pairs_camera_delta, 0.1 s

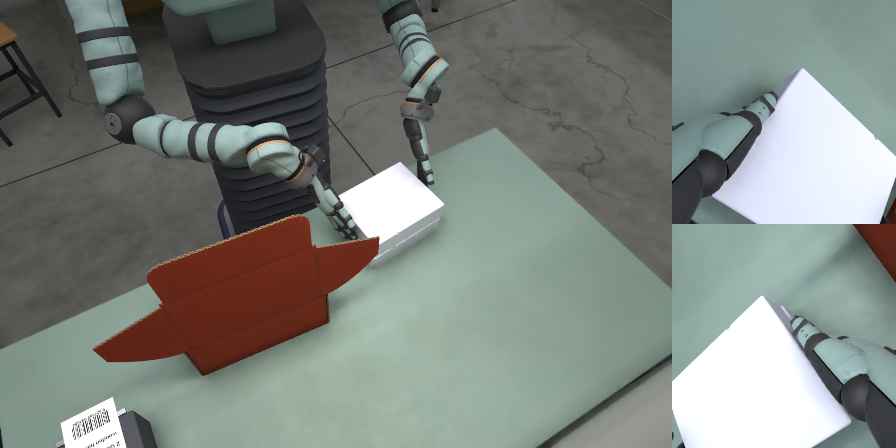R 47 -55 893, 88 -14 46, -1 95 31, 25, tips 46 87 62, 22 119 84, 4 130 85. L 114 -93 920, -66 74 -13, -58 -62 -53, 26, tips 47 -87 63, 22 -122 80, 4 -129 85. Base. Camera 800, -2 -58 -82

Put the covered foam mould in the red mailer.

R: position x=+5 y=-4 z=+3 rotation rx=+0.1 ry=+0.0 rz=-0.1 grip=-1 thumb thumb_x=+0 thumb_y=+0 thumb_z=+0 index index_x=+1 index_y=+1 index_z=-2 middle middle_x=+0 middle_y=-1 middle_z=+1 | L: position x=-5 y=+2 z=-1 rotation rx=+0.0 ry=+0.0 rz=+0.1 grip=-1 thumb thumb_x=+0 thumb_y=+0 thumb_z=+0 index index_x=+0 index_y=+1 index_z=+1 middle middle_x=+0 middle_y=+0 middle_z=-1 | base forward=+0 left=+0 turn_left=+0.0
